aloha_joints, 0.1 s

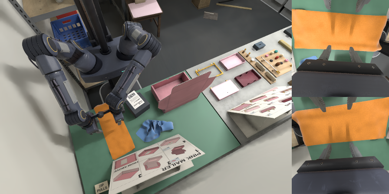R joints -11 42 -23 91 7 49 -102, 515 -218 900, 0 17 -99, 100 2 0, 59. L joints -12 67 33 73 -48 61 -31, 511 -102 891, 0 -15 -99, -100 -1 0, 60. Torso joints 530. Base. Camera 859 -40 1754, -42 16 -89, 41 91 -3
[-0.216, 1.169, 0.573, 1.273, -0.833, 1.057, -0.543, 0.54, -0.190, 0.734, -0.401, 1.581, 0.116, 0.852, -1.775, 0.54, 0.530, 0.000, 0.000, 0.000]

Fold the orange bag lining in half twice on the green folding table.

[-0.213, 1.196, 0.556, 1.274, -0.845, 1.026, -0.536, 0.51, -0.190, 0.735, -0.401, 1.580, 0.116, 0.852, -1.775, 0.54, 0.530, 0.000, 0.000, 0.000]
